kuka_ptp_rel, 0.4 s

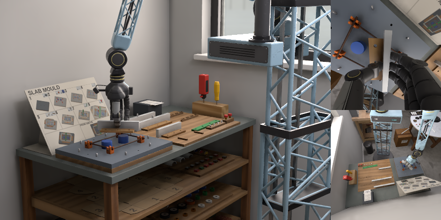R joints -34 58 5 105 -28 18 108, 565 372 991, 5 -4 -100, 71 -70 7, 10, tips 0 -17 174, 30 16 177, 0 16 178, -30 16 177. Torso joints 831. Base. Camera -1216 1608 1543, 75 -63 -23, -64 -76 -1

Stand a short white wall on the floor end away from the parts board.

PTP_REL {A1 -9.15, A2 1.63, A3 -1.83, A4 -6.37, A5 9.71, A6 5.45, A7 15.09}
GRIP(0.0)
